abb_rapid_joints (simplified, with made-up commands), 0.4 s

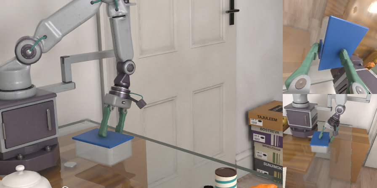R joints -62 52 123 -22 25 75, 163 231 70, -1 -35 -94, 14 -93 34, 61. Camera 1297 -663 546, -72 65 -24, 68 73 -4
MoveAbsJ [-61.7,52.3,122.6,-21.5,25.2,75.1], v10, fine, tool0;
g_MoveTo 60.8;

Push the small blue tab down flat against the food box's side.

MoveAbsJ [-61.3,51.9,122.8,-19.5,23.5,72.6], v20, fine, tool0;
g_MoveTo 75.8;
